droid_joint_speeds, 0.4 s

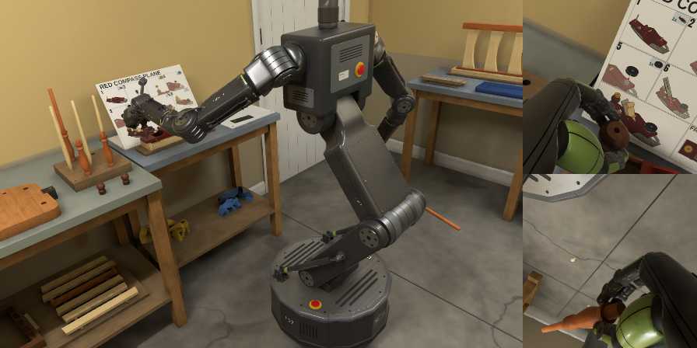R joints -24 34 -27 63 47 -75 9, -104 -342 523, -99 13 -10, 10 -3 -99, 16, tips 14 26 124, 23 57 125, 5 57 125, -10 43 56, -22 41 51. L joints 44 44 -31 65 61 -39 55, 684 367 900, 44 -64 -64, -79 -61 6, 31, tips 15 -24 124, 24 -69 125, 6 -69 125, -10 -43 56, -22 -42 51. Torso joints 406. Base. Camera -789 1046 1443, 66 -58 -48, -69 -72 -7

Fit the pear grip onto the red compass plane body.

[0.00, 0.00, 0.00, 0.00, 0.00, 0.00, 0.00, 0.99, 0.000, 0.000, 0.000, 0.000, 0.000, 0.000, 0.000, 0.000, 0.000, 0.000, 0.000, 0.000, 0.000, 0.000, 0.000, -0.03, -0.02, 0.00, -0.05, 0.04, 0.05, -0.06, 0.83, 0.000, 0.000, 0.000, 0.000, 0.000, 0.000, 0.000, 0.000, 0.000, 0.000, 0.000, 0.000, 0.000, 0.000, 0.000, 0.000, 0.000, 0.000, 0.000]
